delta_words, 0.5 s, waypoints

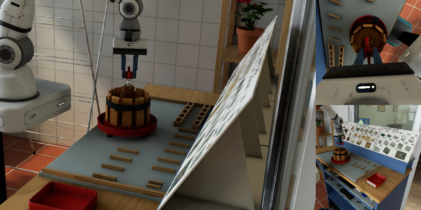R -76 383 1391, 0 100 0, -100 0 -9, 25. Base. Camera 604, 2 33 94, 100 -6 0

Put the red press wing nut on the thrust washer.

R down 11 close 25 B500500500
